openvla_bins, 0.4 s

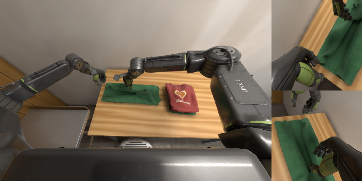R -46 -26 612, 8 70 71, -52 -58 63, 28, tips 15 25 124, 21 68 125, 4 69 125, -13 69 121, -27 71 109. L -247 -55 644, -10 70 70, -54 55 -63, 28, tips 15 -25 124, 21 -68 125, 4 -68 125, -13 -69 121, -28 -71 109. Base. Head 0 55. Camera 598, 0 -57 -82

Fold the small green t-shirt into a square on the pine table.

100 138 122 138 99 98 74 128 128 128 128 128 128 128 128 128 128 128 128 128 128 128 132 119 134 140 159 163 75 128 128 128 128 128 128 128 128 128 128 128 128 128 128 128 128 128 128 128 128
